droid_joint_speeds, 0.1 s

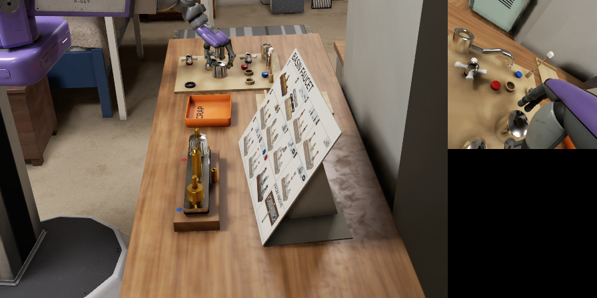R joints -34 78 58 -34 -59 67, 597 271 56, 0 0 -100, 94 -34 -1, 55, tips 15 12 122, 23 83 123, 6 82 123, -9 32 78, -18 32 70. Torso joints 708. Camera 832 -1480 824, -11 84 -53, 99 11 -4

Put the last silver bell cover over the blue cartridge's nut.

[0.00, -0.02, 0.003, -0.01, 0.02, 0.01, 0.40, 0.000, 0.000, 0.000, 0.000, 0.000, 0.000, 0.000, 0.000, 0.000, 0.000, 0.000, 0.000, 0.000, 0.000, 0.000, 0.000]
